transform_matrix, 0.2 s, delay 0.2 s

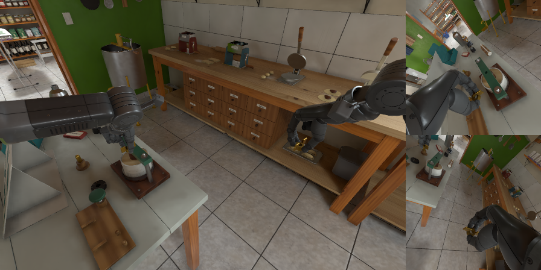R 421 -297 345, 0 0 -100, 93 37 0, 14, tips 14 30 124, 24 58 125, 6 60 125, -10 43 56, -22 42 51. L 558 186 257, -1 1 -100, -77 -63 0, 14, tips 13 -30 124, 23 -59 125, 6 -59 125, -10 -43 56, -22 -41 51. Base. Camera 81 -10 665, 78 -8 -62, -10 -99 0
right matrix: -0.366 0.931 0.002 0.421 0.931 0.366 -0.002 -0.297 -0.002 0.001 -1.000 0.345; gripper: 0.014; thumb: 0.014 0.030 0.124; index: 0.024 0.058 0.125; middle: 0.006 0.060 0.125; ring: -0.010 0.043 0.056; little: -0.022 0.042 0.051
left matrix: 0.633 -0.774 -0.009 0.558 -0.774 -0.633 0.006 0.186 -0.010 0.003 -1.000 0.257; gripper: 0.014; thumb: 0.013 -0.030 0.124; index: 0.023 -0.059 0.125; middle: 0.006 -0.059 0.125; ring: -0.010 -0.043 0.056; little: -0.022 -0.041 0.051
base: 0.000 0.000 0.000

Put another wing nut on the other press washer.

right matrix: -0.366 0.930 0.001 0.421 0.930 0.366 0.000 -0.297 0.000 0.001 -1.000 0.345; gripper: 0.000; thumb: 0.015 0.041 0.121; index: 0.023 0.053 0.123; middle: 0.006 0.054 0.122; little: -0.021 0.041 0.051
left matrix: 0.641 -0.768 -0.001 0.597 -0.768 -0.641 0.007 0.154 -0.006 -0.004 -1.000 0.207; gripper: 0.000; thumb: 0.016 -0.049 0.119; index: 0.022 -0.049 0.122; middle: 0.006 -0.052 0.121; ring: -0.010 -0.043 0.055; little: -0.021 -0.041 0.051
